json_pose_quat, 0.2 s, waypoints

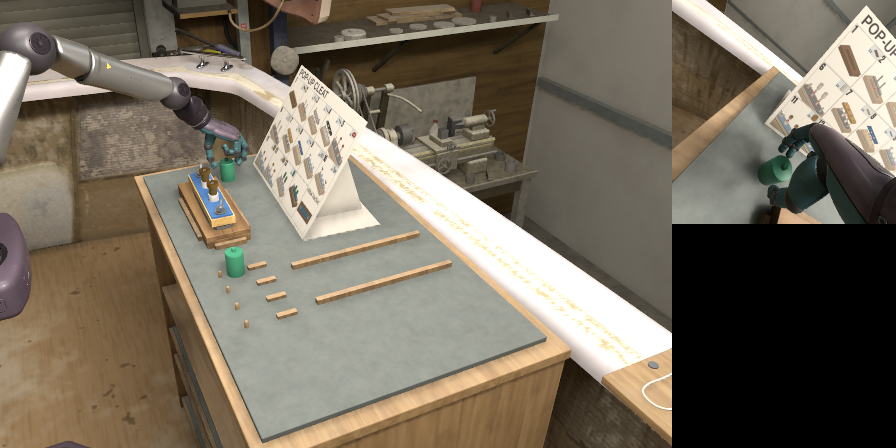R 645 350 64, 0 0 -100, 100 -1 0, 48, tips 15 15 124, 24 78 125, 6 78 125, -10 40 66, -21 39 60. Base. Camera 266 -1140 792, 36 77 -52, 91 -42 0
{"arm": {"position": [0.645, 0.350, 0.064], "rotation": [0.000, 0.710, 0.705, -0.001], "gripper": 0.048, "thumb": [0.015, 0.015, 0.124], "index": [0.024, 0.078, 0.125], "middle": [0.006, 0.078, 0.125], "ring": [-0.010, 0.040, 0.066], "little": [-0.021, 0.039, 0.060]}, "base": [0.000, 0.000, 0.000]}

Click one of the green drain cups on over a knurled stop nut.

{"arm": {"position": [0.645, 0.350, 0.056], "gripper": 0.049, "thumb": [0.014, 0.014, 0.124], "index": [0.024, 0.079, 0.125], "little": [-0.021, 0.039, 0.059]}}
